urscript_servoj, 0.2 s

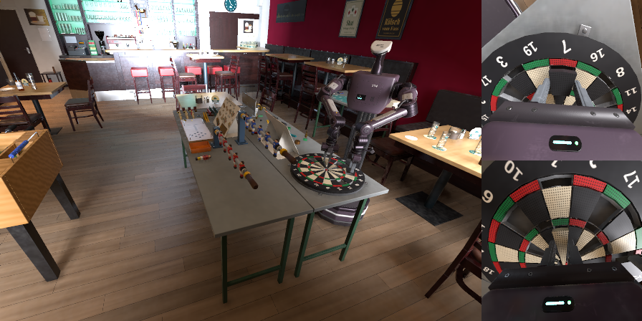R joints 82 4 -112 53 -67 7 119, 567 -48 73, 0 0 -100, -39 92 0, 23. L joints 83 15 -112 59 -65 6 71, 576 123 73, 0 0 -100, 91 41 0, 47. Torso joints 786. Base. Camera 2049 370 852, -67 -55 -50, -64 77 2
servoj([1.4330, 0.0737, -1.9594, 0.9301, -1.1645, 0.1154, 2.0756]) # right
rq_move(201) # right
servoj([1.4504, 0.2626, -1.9608, 1.0326, -1.1401, 0.1034, 1.2385]) # left
rq_move(146) # left
set_torso([0.786])
set_base([0.000, 0.000, 0.0000])

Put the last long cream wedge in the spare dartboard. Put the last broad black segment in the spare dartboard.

servoj([1.4282, 0.0701, -1.9613, 0.9221, -1.1606, 0.1151, 2.0733]) # right
rq_move(255) # right
servoj([1.4458, 0.2579, -1.9627, 1.0228, -1.1372, 0.1049, 1.2347]) # left
rq_move(169) # left
